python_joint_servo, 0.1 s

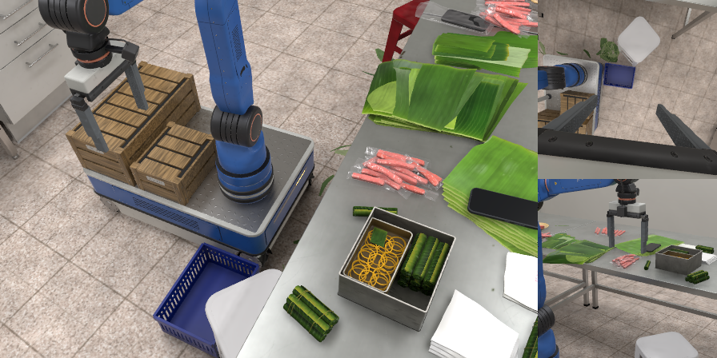R joints 84 -4 83 0 100 -84, 321 -551 280, 0 0 -100, 0 -100 0, 128. Camera 996 -1079 976, -35 56 -76, 89 45 -8
arm.servo_j([1.467, -0.063, 1.454, 0.002, 1.747, -1.467])
arm.gripper.move(0.128)

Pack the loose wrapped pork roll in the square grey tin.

arm.servo_j([1.466, -0.061, 1.452, 0.001, 1.748, -1.467])
